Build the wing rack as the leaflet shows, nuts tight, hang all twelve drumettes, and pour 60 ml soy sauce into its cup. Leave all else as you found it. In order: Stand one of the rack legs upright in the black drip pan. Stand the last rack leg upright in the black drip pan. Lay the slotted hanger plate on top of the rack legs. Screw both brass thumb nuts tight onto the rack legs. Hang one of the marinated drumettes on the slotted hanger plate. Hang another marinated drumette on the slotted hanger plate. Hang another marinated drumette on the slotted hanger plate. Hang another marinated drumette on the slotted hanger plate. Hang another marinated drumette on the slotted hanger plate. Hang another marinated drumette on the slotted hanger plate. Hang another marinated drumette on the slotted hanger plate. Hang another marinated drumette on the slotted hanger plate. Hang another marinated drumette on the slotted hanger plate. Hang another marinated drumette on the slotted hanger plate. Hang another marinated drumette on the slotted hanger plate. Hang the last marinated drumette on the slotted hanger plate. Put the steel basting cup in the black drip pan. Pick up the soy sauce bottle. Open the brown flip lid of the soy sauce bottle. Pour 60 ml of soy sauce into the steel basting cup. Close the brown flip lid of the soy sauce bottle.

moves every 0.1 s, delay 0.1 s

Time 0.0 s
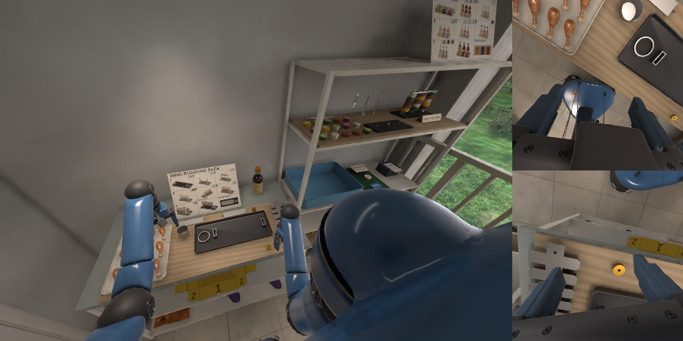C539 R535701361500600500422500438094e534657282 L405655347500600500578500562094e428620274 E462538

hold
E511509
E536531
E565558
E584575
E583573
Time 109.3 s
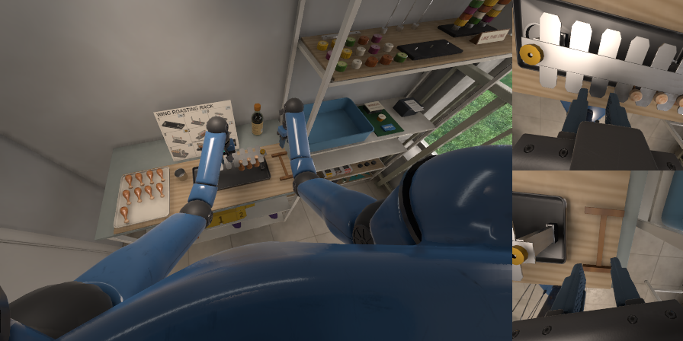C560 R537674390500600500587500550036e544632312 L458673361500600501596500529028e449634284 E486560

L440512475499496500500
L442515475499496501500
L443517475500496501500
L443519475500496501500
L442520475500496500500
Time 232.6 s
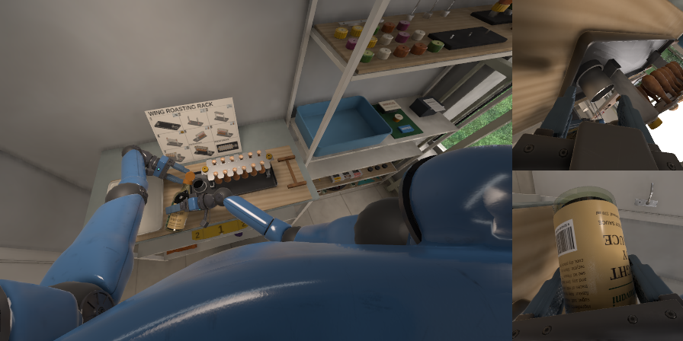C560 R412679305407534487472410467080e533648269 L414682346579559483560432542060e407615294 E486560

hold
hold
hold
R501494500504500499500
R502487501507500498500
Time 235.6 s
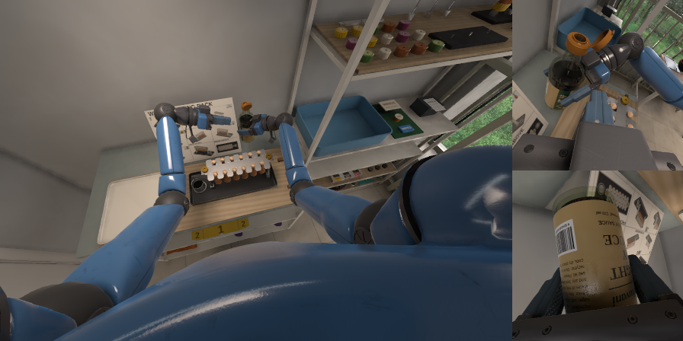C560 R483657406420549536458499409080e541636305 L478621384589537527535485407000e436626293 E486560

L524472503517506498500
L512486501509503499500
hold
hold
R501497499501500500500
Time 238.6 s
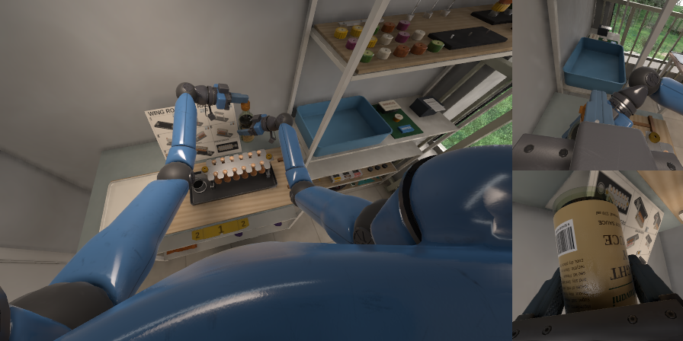C560 R483657405420548536458500409080e542637305 L491615404591531528530501405000e441610308 E486560

hold
L500499498
hold
hold
L496495497
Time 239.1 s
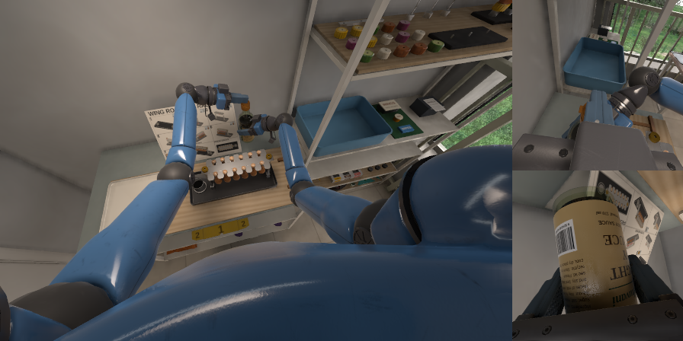C560 R483657405420548536458500409080e541637305 L491615403591531528530501405000e441610308 E486560

R501499502500502500500 L491489495
R505508517500510500500 L481480492
R511518533500519500500 L474475490501500501540
R519526544500522500500 L476481489504496505540
R526531550500522499500 L482491489508493510540
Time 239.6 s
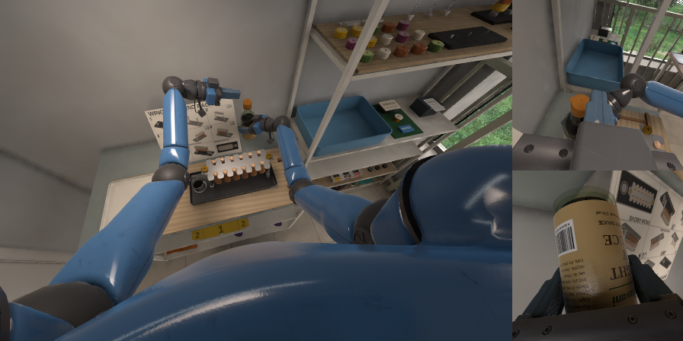C560 R487665419431548553439499421080e541635308 L481606400589534532532504405000e437612306 E486560

R535532551499524499500 L486500483510491513540
R540528546499525499500 L486504477511490514540
R536520532500521499500 L485506471511490514540
R527511519500515499500 L483506466512490514540
R514503508500508500500 L481506461512490515540
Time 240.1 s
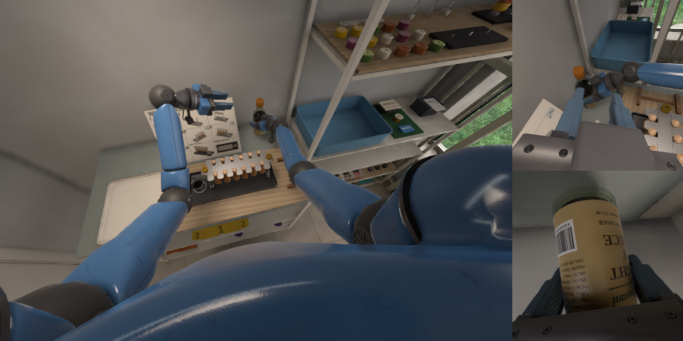C560 R504680440456550575413499450080e540625320 L472609387570546555545533417052e437629290 E486560

L480505458513489516540
R501497499 L480503455513488517528
R501497499 L481501454513488517500
L485501461511491514500
L490501472508494510500
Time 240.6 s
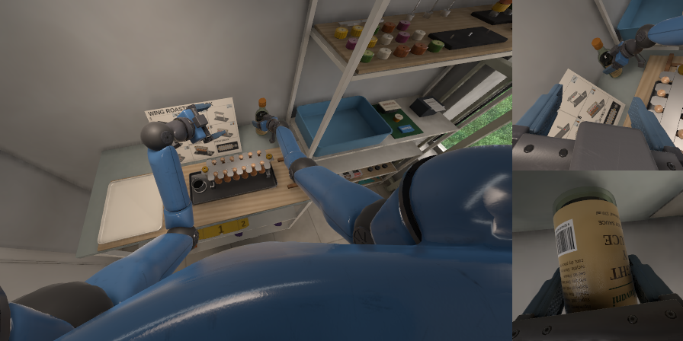C560 R505680441458550576412499452080e540624321 L461611365541547578546564438094e441644266 E486560

L495500485504496505500
hold
hold
hold
R500503499
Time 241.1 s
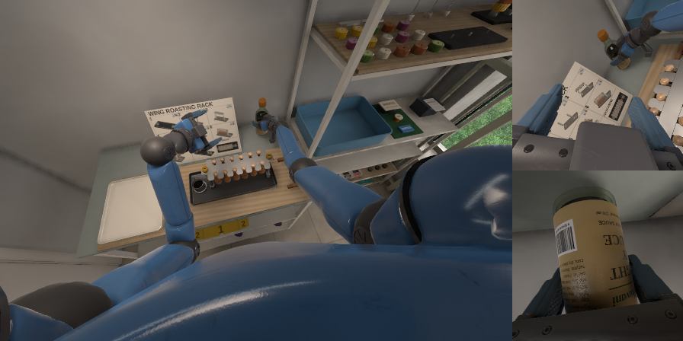C560 R505680441458550576412499452080e540624321 L460611361536546581545568442094e442645262 E486560

R500508499
R500509499
R500508499500500499514
R500504500
hold
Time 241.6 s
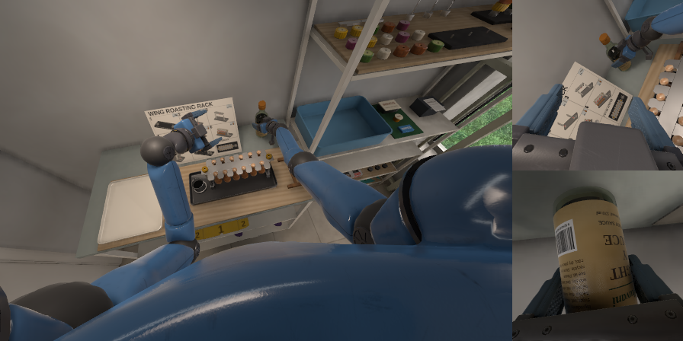C560 R505685441458550576412500452080e539620325 L460611361537545581545568442094e442645262 E486560

R500501498500500500500
R500502499
R500502500
hold
hold
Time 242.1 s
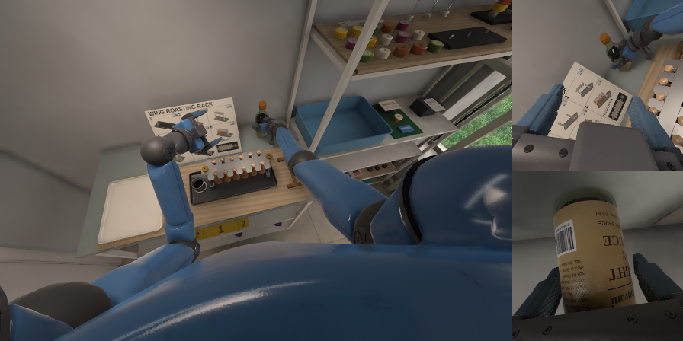C560 R505685441458550576412500452094e539620326 L460611362537545581545568442094e442645262 E486560

R502499495
R506497489
R512495480
R516492472
R516486469
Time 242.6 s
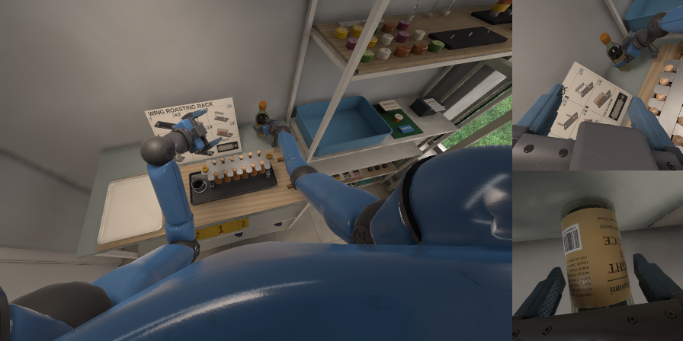C560 R510683433458550576412500452094e543633311 L460611361537546581545568442094e442645262 E486560

R515475472
R512466479497499498460
R509462486490499495460
R506457493485500492460
R503450500483500490500
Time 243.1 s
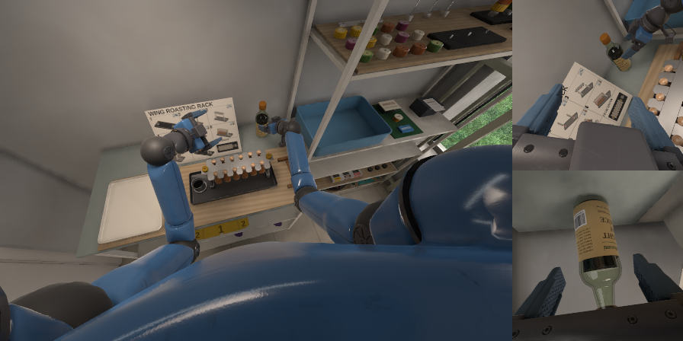C560 R516665423462562569412500452085e545638304 L460611362537545581545568442094e442645263 E486560

R497448506483500490460
R491449513484499491460
R488458516486499493460
R487472516490500495460
R491486511494500497500
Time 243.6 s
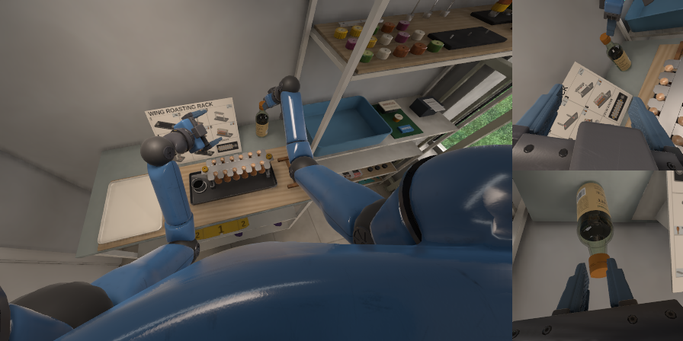C560 R512642429473583549412500452013e539620325 L460611362537545581545568442094e442645262 E486560

R496494504
hold
hold
hold
hold
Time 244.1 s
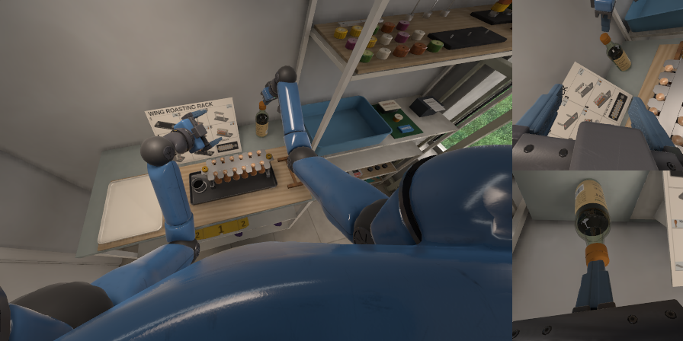C560 R511640430473584548413500451000e538617328 L460611362537545581545568442094e442645263 E486560

R499500501
R499501502
hold
hold
R500500499
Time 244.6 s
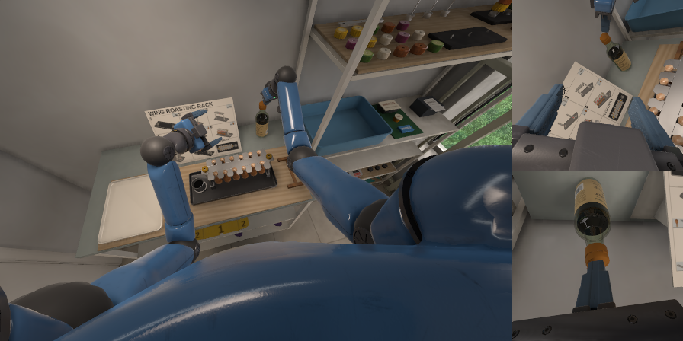C560 R511641431473584548413500451000e538617328 L460611362537545581545568442094e442645262 E486560

hold
R500500501
R496500513
R492502525
R492505525
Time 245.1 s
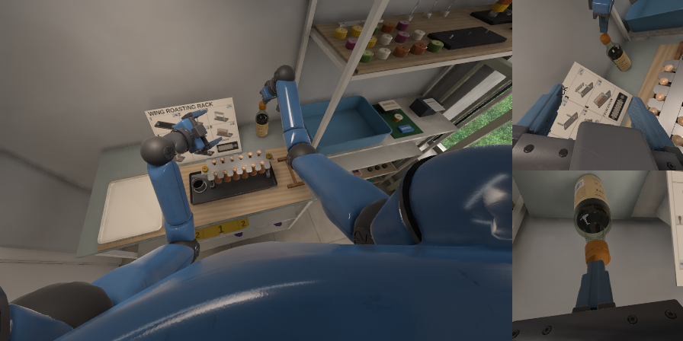C560 R509641436473584548413500451000e537612332 L460611362537545581545568442094e442645263 E486560

R495510519
R497511511
R499510504
R499513500
R499517501
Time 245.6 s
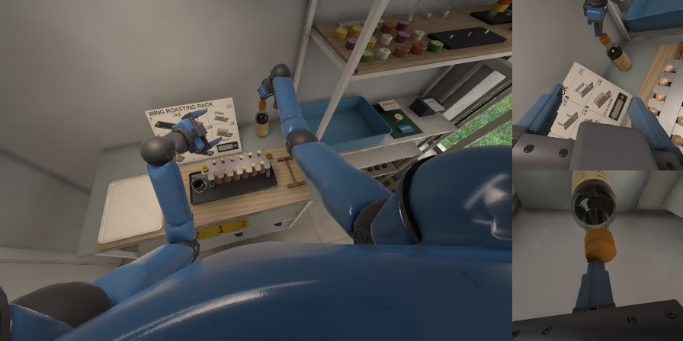C560 R508644443473583549413500451000e536606337 L460611362537545581545568442094e442645264 E486560

R499518502499500499500
R499517501
R500510500
R501502498
R503495493
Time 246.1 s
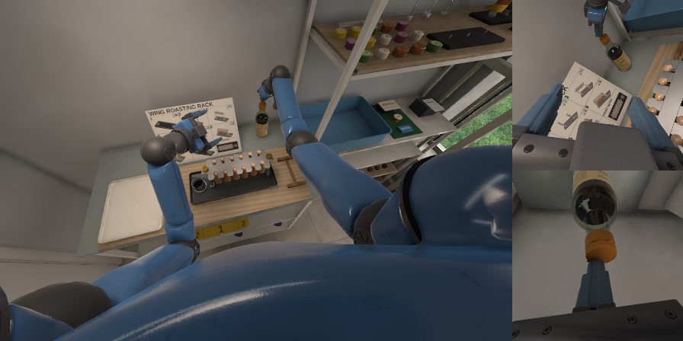C560 R508645442474584548413501451000e536607335 L460611362537545581545568442094e442645263 E486560

R504489486
R508488477
R509491471
R507496479
hold
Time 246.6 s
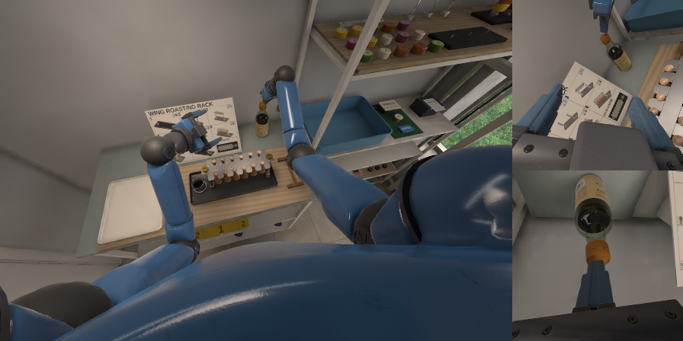C560 R511641431474584548413501451000e538617328 L460611362537545581545568442094e442645263 E486560

hold
hold
hold
hold
R500498498
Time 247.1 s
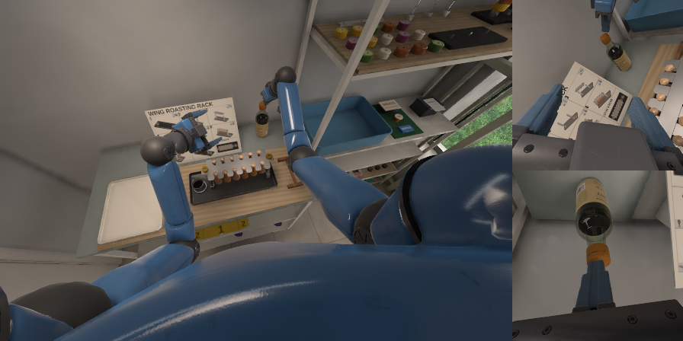C560 R512641431474584548413500451000e538617327 L460611361537546581545568442094e442645262 E486560

R500497498
hold
R500500500 L500500500
hold
hold
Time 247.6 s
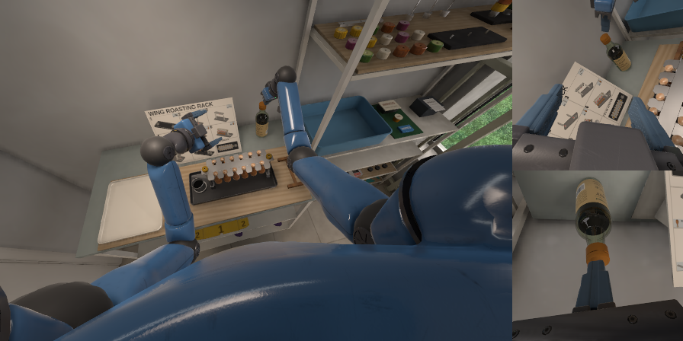C560 R511640431474584548413500451000e538617328 L460611361537545581545568442094e442645262 E486560

R508500490502501500540
R517501478505502501540
R526501466508504501540
R532499456509505501540
R535497449511505501540
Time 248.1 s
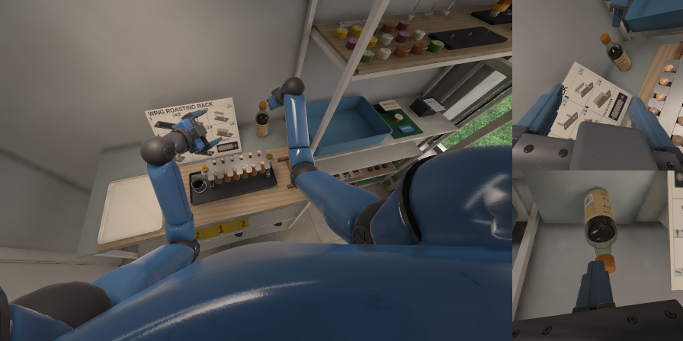C560 R522641417476578558410504456009e543632312 L460611361537546581545568442094e442645262 E486560

R534496447512505501540
R527496457510504501540
R518497470507503500540
R509499485503502500540
R503500496501501500528
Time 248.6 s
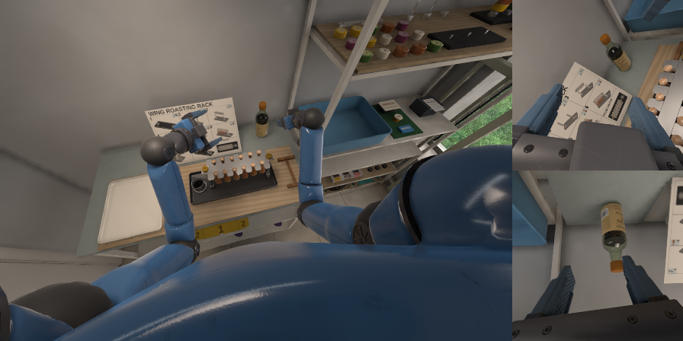C560 R534639397479567571407510464088e548645290 L460611362537545581545568442094e442645263 E486560

hold
hold
hold
hold
hold
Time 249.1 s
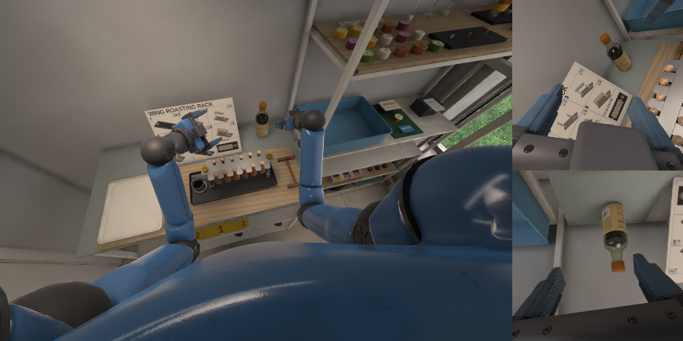C560 R534639397479567571407510464094e548645289 L460611361537545581545568442094e442645262 E486560

hold
hold
hold
R500500500
hold
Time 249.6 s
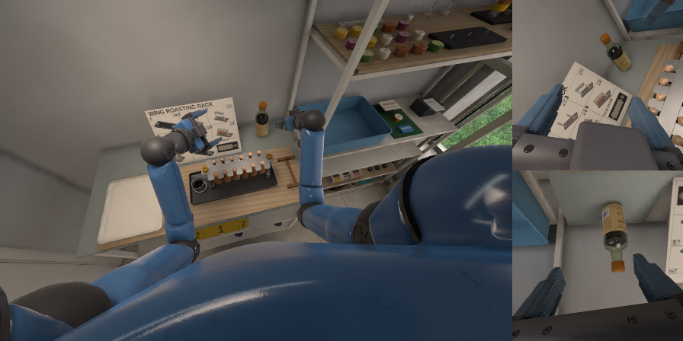C560 R534639397479567571407510464094e548645289 L460611361537545581545568442094e442645262 E486560

hold
hold
hold
hold
hold
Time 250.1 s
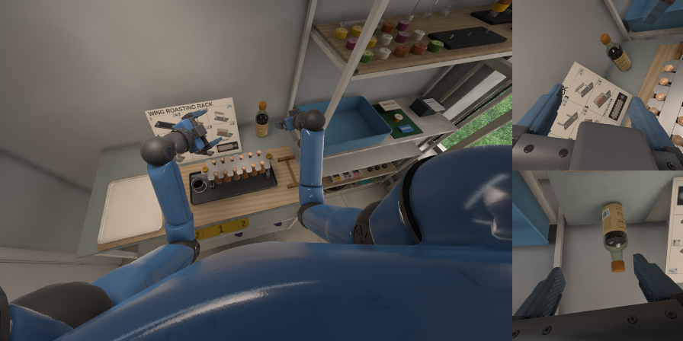C560 R534639397479567571407510464094e548645289 L460611361537545581545568442094e442645262 E486560

hold
hold
hold
hold
hold
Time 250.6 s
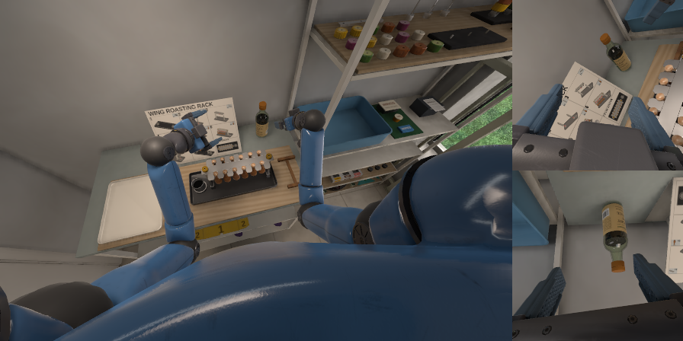C560 R534639397479567571407510464094e548645289 L460611361537545581545568442094e442645262 E486560

done
